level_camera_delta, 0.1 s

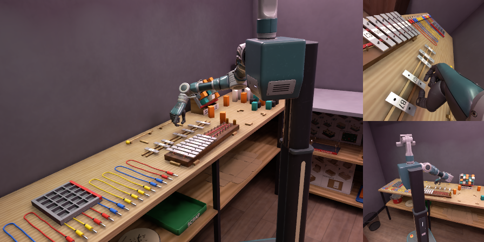R -48 611 1617, 0 100 -1, -59 -1 -81, 13, tips 17 27 107, 18 67 108, 6 43 74, -10 40 66, -22 39 59. Base. Camera 670, -2 34 94, 100 6 0

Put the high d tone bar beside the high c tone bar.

R500500500t500499500i500501500m500500500r500500499l500500500 B466468489
